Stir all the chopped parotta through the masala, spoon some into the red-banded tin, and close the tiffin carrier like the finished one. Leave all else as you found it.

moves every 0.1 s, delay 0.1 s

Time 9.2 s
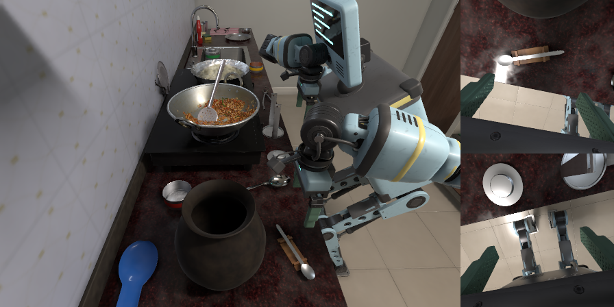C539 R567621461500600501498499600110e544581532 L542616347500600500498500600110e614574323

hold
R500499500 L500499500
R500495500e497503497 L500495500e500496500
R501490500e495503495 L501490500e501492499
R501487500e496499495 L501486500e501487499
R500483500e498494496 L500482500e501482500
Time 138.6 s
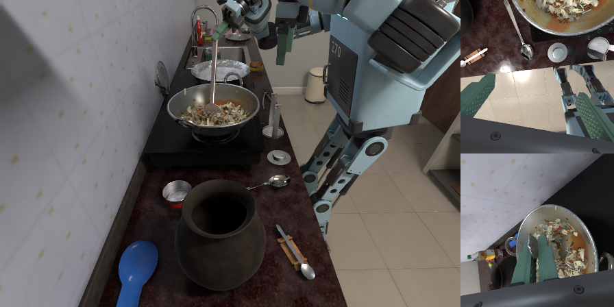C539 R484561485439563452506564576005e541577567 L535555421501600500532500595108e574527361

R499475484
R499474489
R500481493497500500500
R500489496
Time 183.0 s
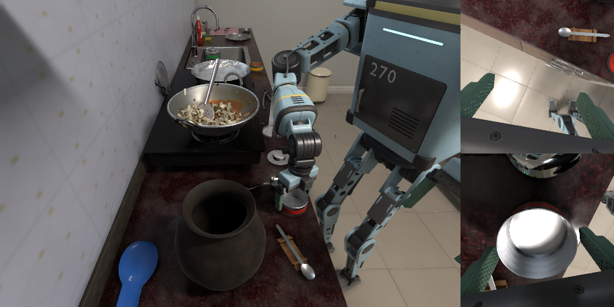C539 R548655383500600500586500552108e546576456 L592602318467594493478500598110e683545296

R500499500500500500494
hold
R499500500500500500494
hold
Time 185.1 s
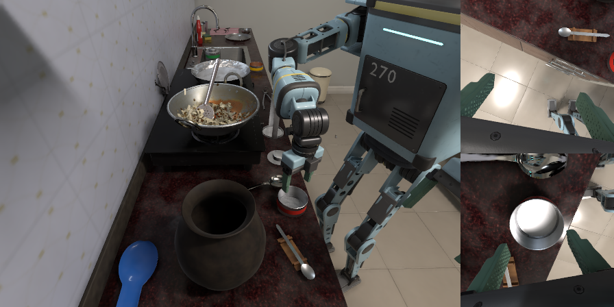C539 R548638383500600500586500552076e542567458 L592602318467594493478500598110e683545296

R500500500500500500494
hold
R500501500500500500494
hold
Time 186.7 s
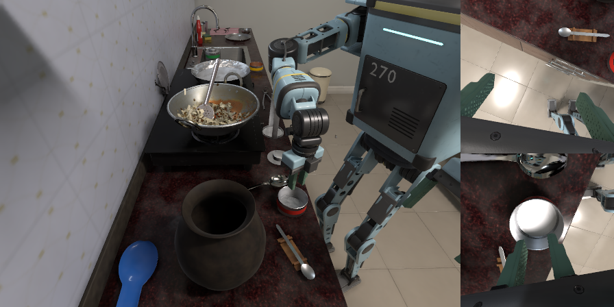C539 R548638383500600500586500552028e542567458 L592602318467594493478500598110e683545296

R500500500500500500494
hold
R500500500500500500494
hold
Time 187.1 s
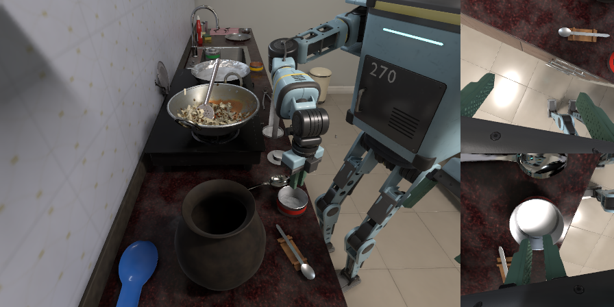C539 R548638383500600500586500552016e542567458 L592602318467594493478500598110e683545296

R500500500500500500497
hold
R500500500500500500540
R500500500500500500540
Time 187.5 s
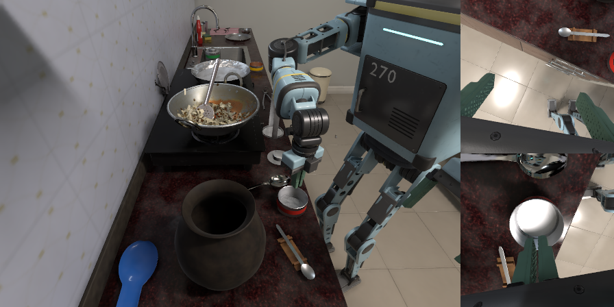C539 R548638383500600500586500552005e542567458 L592602318467594493478500598110e683545296

R500500500500500500540
R500500500500500500540
R500500500500500500540
R500500500500500500540
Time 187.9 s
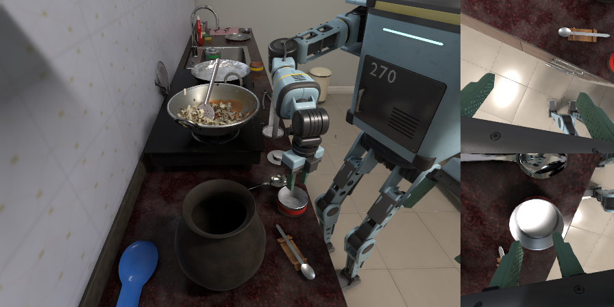C539 R548638383500600500586500552048e542567458 L592602318467594493478500598110e683545296

R500500500500500500540
R500500500500500500533
hold
hold
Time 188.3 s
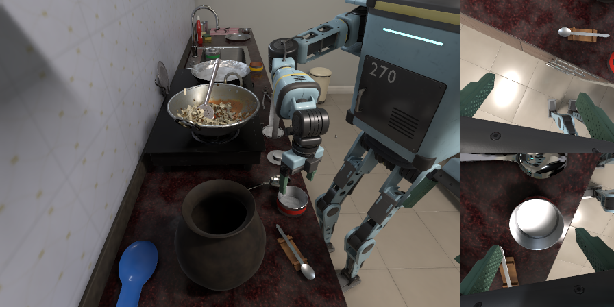C539 R548638383500600500586500552106e542567458 L592602318467594493478500598110e683545296

hold
hold
R500507500
R500515500
R500521499
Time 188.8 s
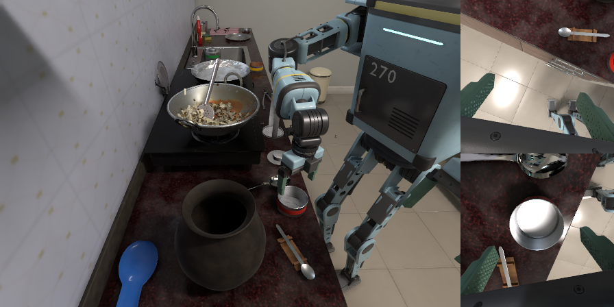C539 R548639383500600500586500552110e542567458 L592602318467594493478500598110e683545296

R500523499
R500524500
R500523500500500500500
R500520500
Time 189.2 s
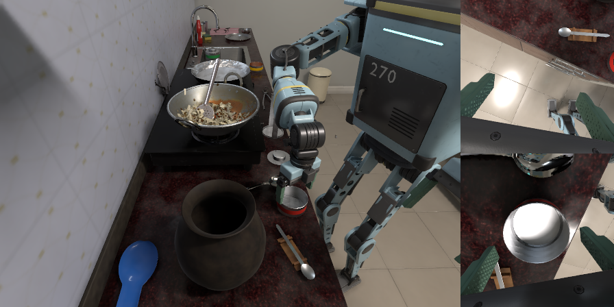C539 R548649383500600500586500552110e544573457 L592602318467594493478500598110e683545296

R500516500
R501509500
R500502500
hold
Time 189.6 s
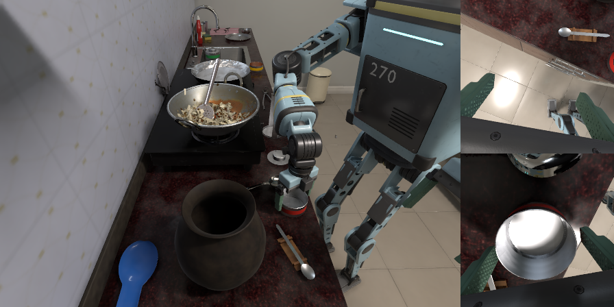C539 R548656383500600500586500552110e546576456 L592602318467594493478500598110e683545296

R500500500500500500494
hold
R500500500500500500494
hold
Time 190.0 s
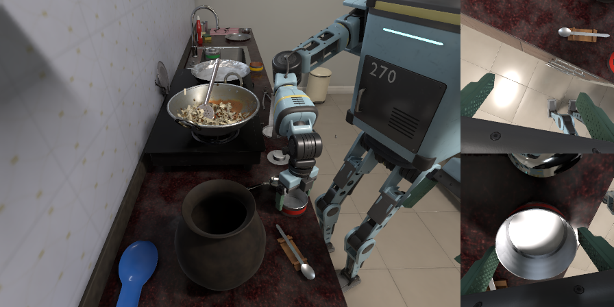C539 R548656383500600500586500552098e546576456 L592602318467594493478500598110e683545296

R500499500500500500494
hold
R500500500500500500494
hold
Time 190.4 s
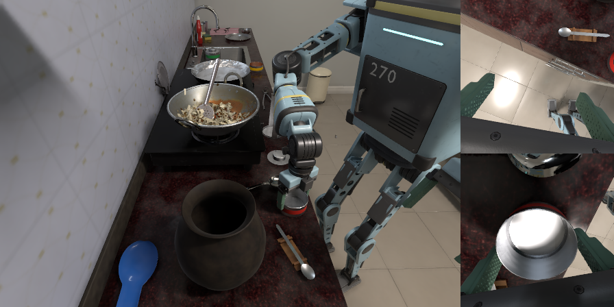C539 R548655383500600500586500552093e546576456 L592602318467594493478500598110e683545296

R500498500500500500494
R500490500
R500481500
R500472500
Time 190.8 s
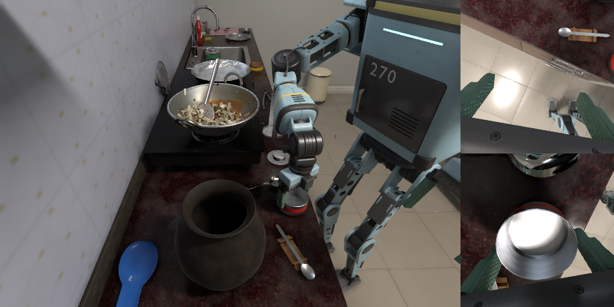C539 R548653383500600500586500552093e545575456 L592602318467594493478500598110e683545296

R500466500
R500470500
R500478500
R500489500
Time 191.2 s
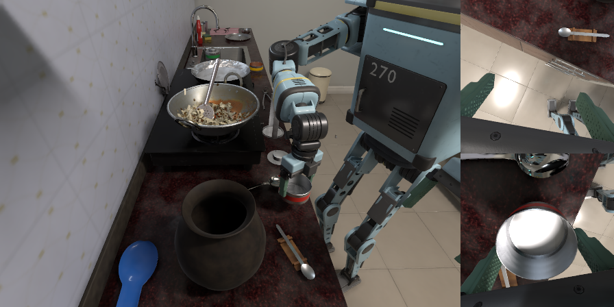C539 R548640383500600500586500552093e542568458 L592602318467594493478500598110e683545296

hold
hold
R499492505
R497483511
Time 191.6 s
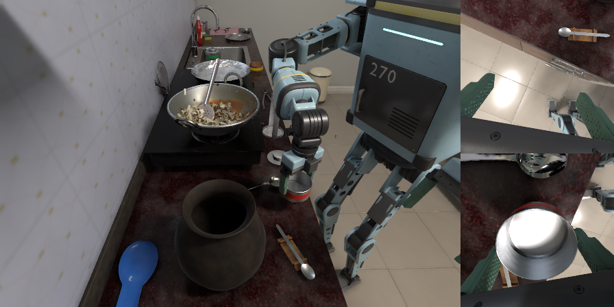C539 R548638383500600500586500552093e542567458 L592602318467594493478500598110e683545296

R495472518500499500500
R494464524
R492458528500498500500
R492458530
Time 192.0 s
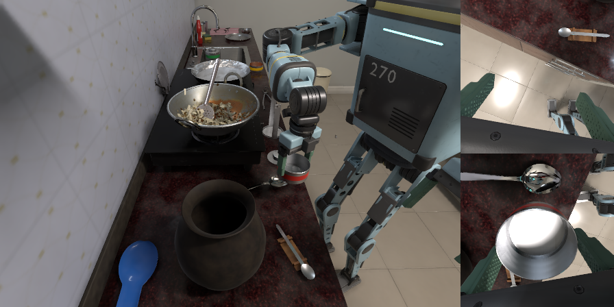C539 R546624392499600500585501553093e537561466 L592602318467594493478500598110e683545296

R492458531500499499500
R491459532501498499500
R491460534501498500500
R491461535500498500500
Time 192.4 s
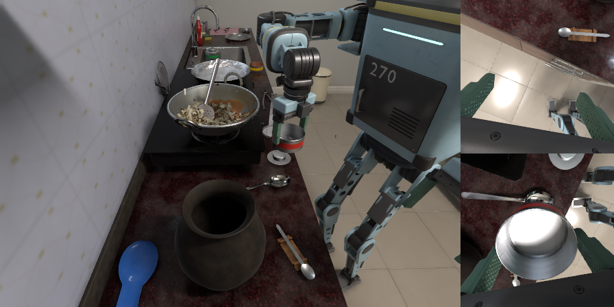C539 R542606406500600500583500555093e533551480 L592602318467594493478500598110e683545296

R490463537500498500500
R489465538501498500500
R489467539501498500500
R489470540501498499500
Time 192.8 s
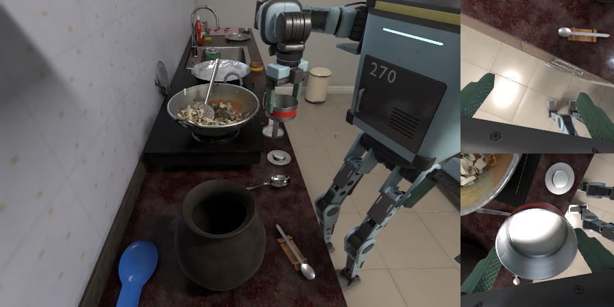C539 R537589422499600500582501558093e532543497 L592602318467594493478500598110e683545296

R489473541500498499500e508488539
R489478540500498500500e509490537
R492484531e508494528
R495492520501499500500
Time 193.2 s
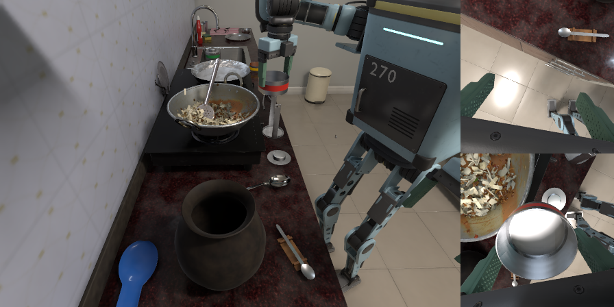C539 R533579440500600499580500560093e535538514 L592602319467594493478500598110e683545296

R497495509
hold
hold
hold
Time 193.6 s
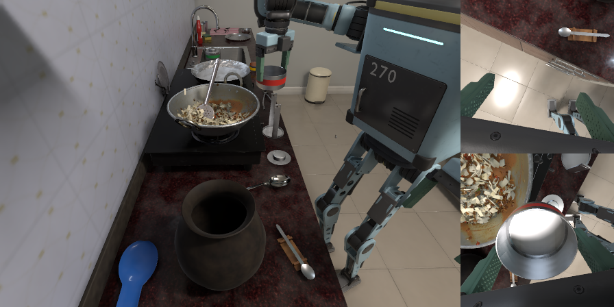C539 R532577444500600500579500561093e537537519 L592602318467594493478500598110e683545296

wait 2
L501501499500499500500
L502501497500498500500
L503501496500497500500
L503502495501496500500
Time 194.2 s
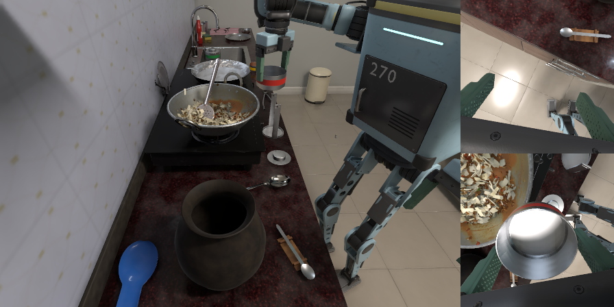C539 R532577443500600500579500561093e537537519 L593602318467594492476500597110e684545296

L504503494501496501500
L505503493501495501500
L505504492501494500500
L505505492502493500500
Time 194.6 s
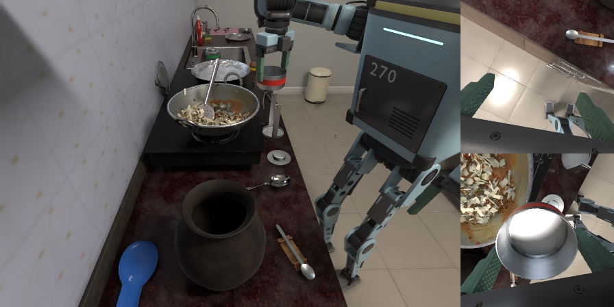C539 R532577443500600500579500561093e537537519 L595603315467594491469498595110e687548297

L506506493502493501500
L506507493502492501500
L506509494503491501500e509513504
L505510495503491501500e509515504
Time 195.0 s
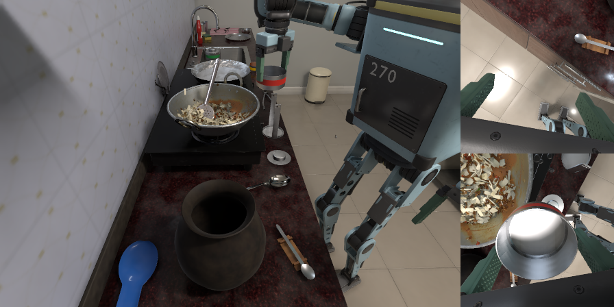C539 R532577443500600500579500561093e537537519 L597606311467594490458495591110e690551298

Re500501500 L504510497504492501500e508520504
L503509499504492502500e507520505
R500500500 L502515502506491502500e504522505
L500517504506492501500e501523504
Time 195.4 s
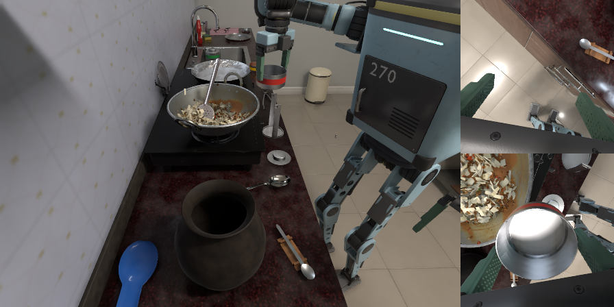C539 R532577444500600500579500561093e537537519 L599611310466594491447488584110e694558300

L496514506506492502500e499526505
L493513509506493502500e497525504
L492515514507494502500e493523504
L489515517507495502500e490527505
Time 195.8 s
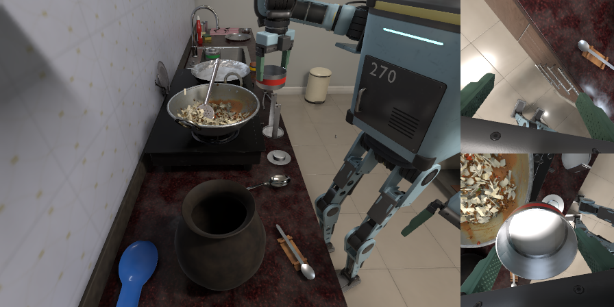C539 R532577443500600500579500561093e537537518 L597618313464593496438479576110e693569302

L485512520507496502500
L482512524507497502500
L480510527506498502500e479524504
L477509530506499502500e475522503
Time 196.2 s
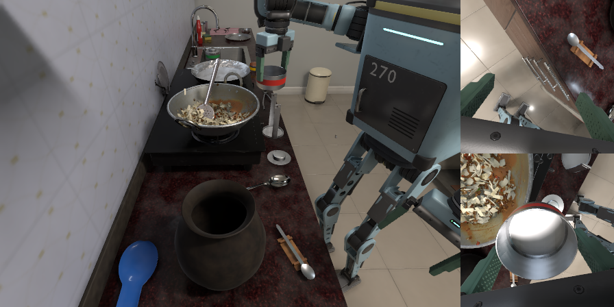C539 R532577443500600500579500561093e537538518 L590623323461592504434469569110e688581304

L476506533506500502500e473520503
L475504535505502502500e470518504
L474500537504503503500e467514504
L475499539503503502500e464511504
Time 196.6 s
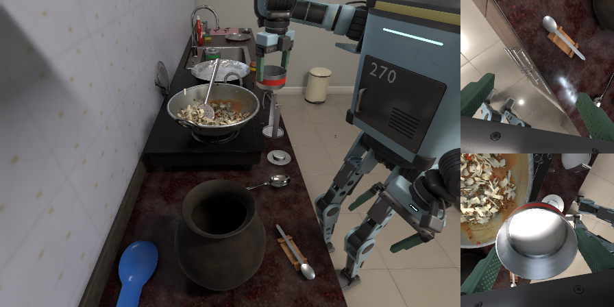C539 R532577443500600500579500561093e537538518 L579626337459590512436462567110e675590305

L475498540502504502500e462509504
L475495540501506502500e460505504
L478494539500506502500e460501504
L480492538498506503500e460497504
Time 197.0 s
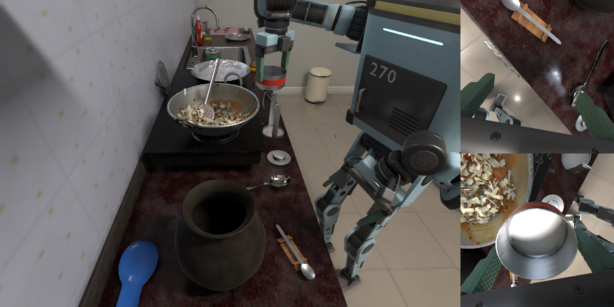C539 R532577443500600500579500561093e537538518 L568625355457589517442459570110e658594307

L483492537497506503500e460493505
L484492535496506502500e461490506
L486492532495507502500e462487507
L488492529494507503500e464484507
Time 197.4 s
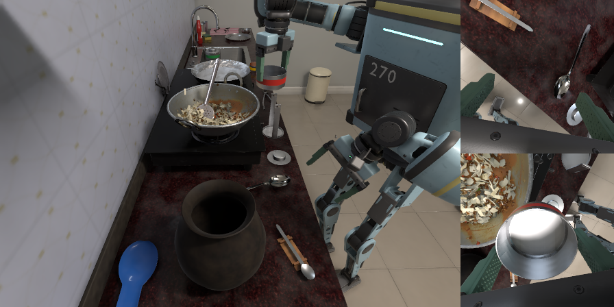C539 R532577443500600500579500561093e537538518 L560621371455588515450461577110e640591309

L490493526493506503500e465482507
L491493523492505503500e466479507
L492495519491505504500e469478508
L493495516491505504500e472477508
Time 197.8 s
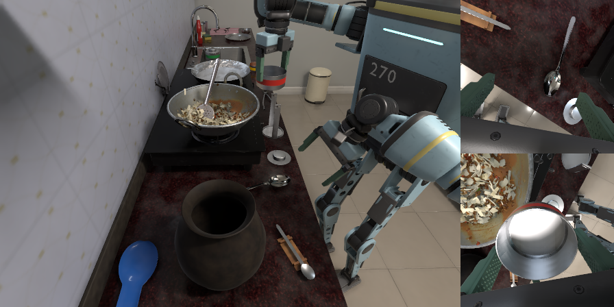C539 R532577443500600500579500561093e537538518 L556618382452588509459469586110e624583313

L494495513491504504500e475477508
L495496510491504503500e477477509
L495497507491504503500e480477509
L495497505491503504500e482477508
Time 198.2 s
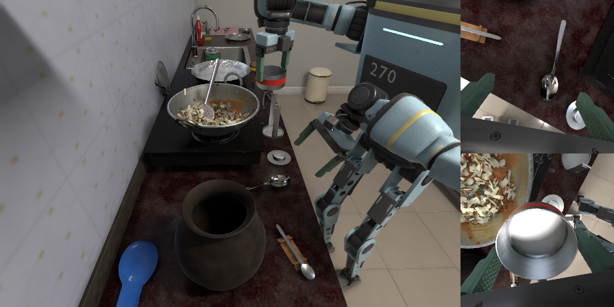C539 R532577443500600500579500561093e537538518 L553616387448585500466480592110e612573316

L495497503492502504500e484478508
L495497501492502504500e486479508
L496496499492502503500e488481507
L496497498493502503500e490483507
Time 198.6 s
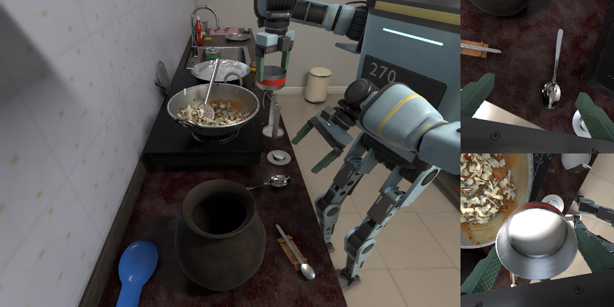C539 R532577443500600500579500561093e537538518 L550615388443581491470490595110e605564320

L496498498494501503500e492485506
L497497498495501502500e494486506
L498498498496501502500
L498499498497500502500e496492504
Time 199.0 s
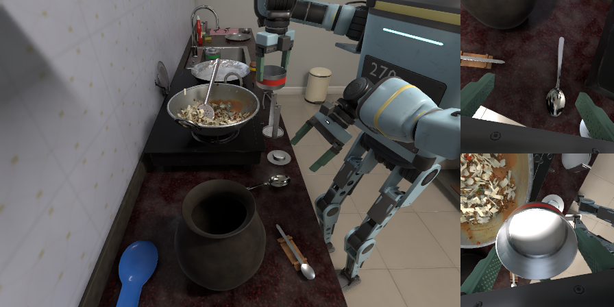C539 R532577444500600500579500561093e537538518 L549614387439578485472497596110e601557323

L499499499498500501500e496492503
L499499499
L500500500499500500500
hold
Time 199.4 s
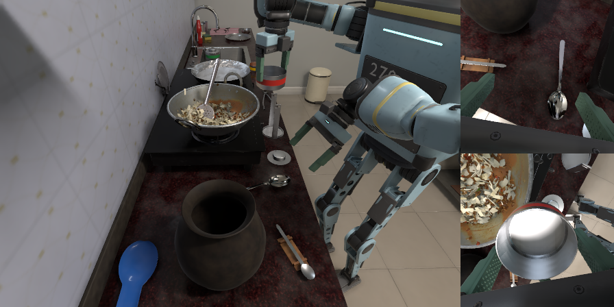C539 R532577443500600500579500561093e536538518 L548613387438577483473500596110e600554324

hold
L496505506500500500494
L492513514
L487522524500500500494
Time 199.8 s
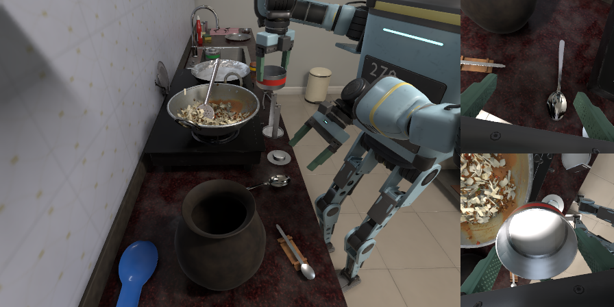C539 R532577443500600500579500561093e537538518 L547615388438577482472500596104e599554325

L482528531
L480532534500500500494
L480534532
L482538521501501500494
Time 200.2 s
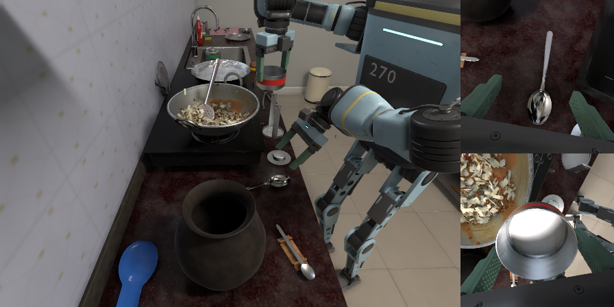C539 R532577444500600500579500561093e537538518 L539628402439577482472501596092e591563338

L484540509
L487533502500500501494
L492522499
L497511499500500500494
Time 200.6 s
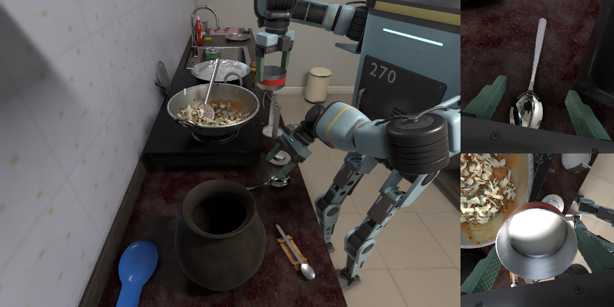C539 R532577443500600500579500561093e537538518 L533643405438576482472500596080e589572348

hold
L500500499500500500494
hold
L500500500500500500494
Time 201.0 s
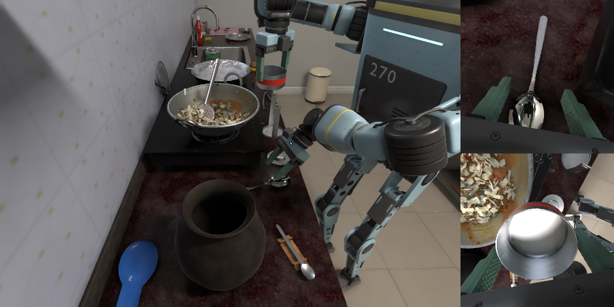C539 R532577443500600500579500561093e537538518 L532645405438577482472500596067e590574348

hold
L500499500500500500494
hold
L500500500500500500494
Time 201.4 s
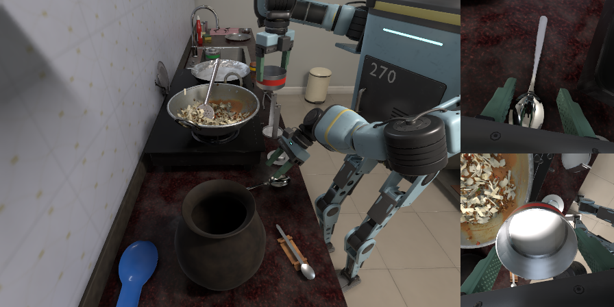C539 R532577444500600500579500561093e537538518 L532645405438577482472500596055e590574348

hold
L500500500500500500494
hold
L498503499501500500496
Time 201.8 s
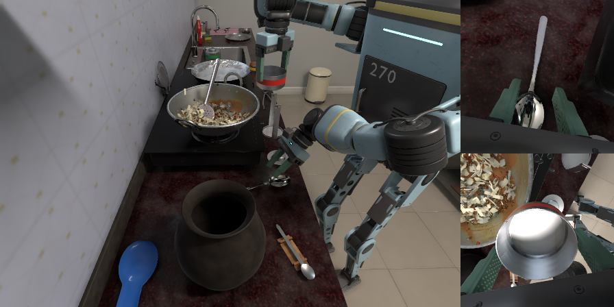C539 R532577443500600500579500561093e537538518 L532645405438577482472500596043e590574348

L494509497
L490517495500500500500
L486523495
L487524495500500500489
